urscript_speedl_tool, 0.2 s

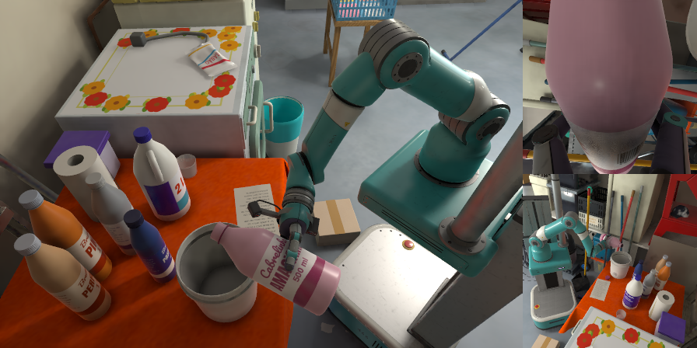R 12 516 244, -24 5 -97, -21 97 10, 70, tips 0 -42 122, 10 42 123, -10 43 123. Camera 1462, -4 74 67, 100 5 0

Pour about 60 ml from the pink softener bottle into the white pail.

speedl(in_tool([-0.007, -0.006, 0.000, 0.14, 0.01, 0.67]), a=5)
rq_move(123)
set_thumb([0.000, 0.000, 0.000])
set_index([0.000, 0.000, 0.000])
set_middle([0.000, 0.000, 0.000])
